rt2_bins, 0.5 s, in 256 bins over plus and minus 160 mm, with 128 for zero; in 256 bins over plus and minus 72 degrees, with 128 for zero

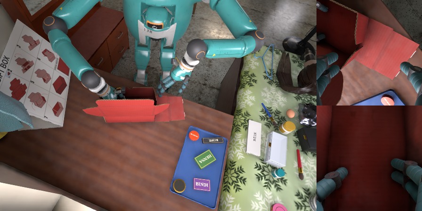R 527 -139 21, -1 47 -88, 99 13 6, 71, tips 0 -44 144, 12 43 146, -12 45 145. L 491 78 127, 16 -29 -94, -40 86 -33, 102, tips 0 61 146, 12 -59 147, -12 -58 147. Base. Camera 966 -8 796, -51 4 -86, -3 100 6

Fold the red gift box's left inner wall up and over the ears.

0 128 128 128 128 128 128 99 128 129 129 128 128 128 128 127 129 131 149 101 138 133 106 119 128 119 128 128 143 119 128 143 118 128 128 128
